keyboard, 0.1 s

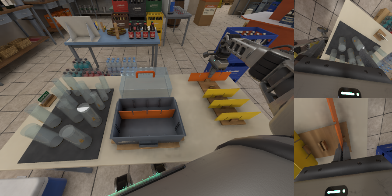R 417 405 532, 0 100 0, -4 0 100, 3. L -459 205 100, 0 100 0, -32 0 95, 110. Base. Head -19 50. Camera 461, 0 77 64, 100 0 0

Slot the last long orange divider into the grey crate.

R> x3
